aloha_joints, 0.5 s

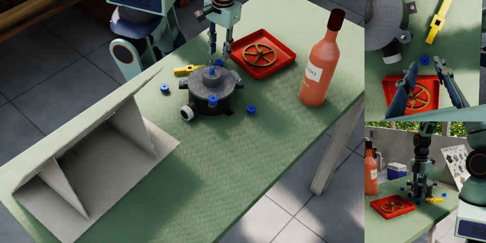R joints 21 19 -12 135 7 27 71, 313 -182 65, 0 -1 -100, -94 34 -1, 39. Torso joints 432. Camera 590 -1219 992, -23 60 -77, 93 36 0
[0.369, 0.323, -0.212, 2.352, 0.130, 0.470, 1.233, 0.29, 0.432]

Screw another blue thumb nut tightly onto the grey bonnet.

[0.389, 0.406, -0.184, 2.354, 0.172, 0.386, 1.210, 0.29, 0.432]
